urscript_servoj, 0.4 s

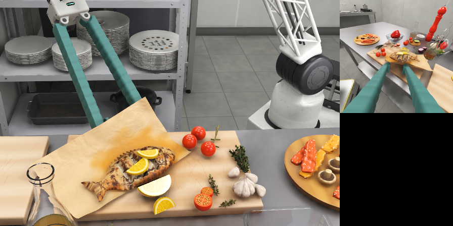R joints 27 27 91 48 83 -120, 875 -80 55, 16 75 -65, 97 -22 -1, 64. Torso joints 190. Camera 1387 453 573, -65 -52 -55, -64 77 4
servoj([0.4763, 0.4757, 1.5812, 0.8389, 1.4422, -2.0893])
rq_move(170)
set_torso([0.190])

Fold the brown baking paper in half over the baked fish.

servoj([0.4389, 0.5269, 1.4708, 0.7969, 1.4869, -2.0694])
rq_move(129)
